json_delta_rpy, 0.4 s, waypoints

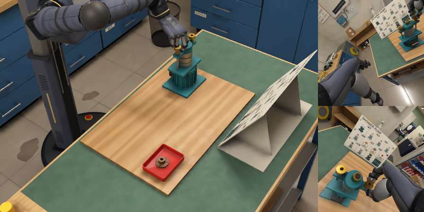R 545 -77 240, 0 1 -100, 92 -40 -1, 19, tips 14 29 124, 24 64 125, 6 63 124, -9 40 61, -21 40 55. L 391 329 331, 0 0 -100, -99 17 0, 96, tips 15 12 123, 21 -106 124, 4 -106 125, -13 -107 122, -28 -104 102. Base. Camera 908 -1399 1261, -23 68 -70, 96 29 -3

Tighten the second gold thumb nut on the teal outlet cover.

{"right": {"position": {"x": 1.6, "y": 0.0, "z": -0.2}, "rotation": {"roll": -0.6, "pitch": -0.3, "yaw": -51.6}, "grip": 0.04, "thumb": {"thumb_x": 2.3, "thumb_y": 15.2, "thumb_z": -4.8}, "index": {"index_x": -1.7, "index_y": -9.2, "index_z": -2.7}, "middle": {"middle_x": 0.2, "middle_y": -4.9, "middle_z": -1.2}, "ring": {"ring_x": -1.0, "ring_y": 0.9, "ring_z": -3.7}, "little": {"little_x": -0.2, "little_y": 0.8, "little_z": -2.7}}, "left": {"position": {"x": 0.8, "y": -0.5, "z": 0.2}}, "base": {"forward": 0.1, "left": 0.0, "turn_left": 0.0}}
